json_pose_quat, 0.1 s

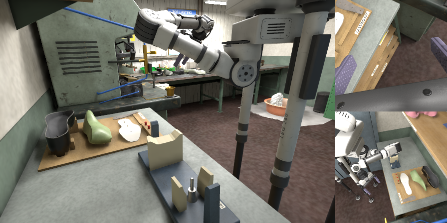R 424 -319 294, 52 -27 -81, -46 -89 0, 110. Base. Camera 527 656 366, -3 -94 -34, -100 4 -3
{"arm": {"position": [0.424, -0.319, 0.294], "rotation": [0.075, 0.925, -0.225, 0.298], "gripper": 0.110}, "base": [0.000, 0.000, 0.000]}

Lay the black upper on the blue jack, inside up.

{"arm": {"position": [0.455, -0.331, 0.300], "rotation": [0.083, 0.952, -0.151, 0.253]}}
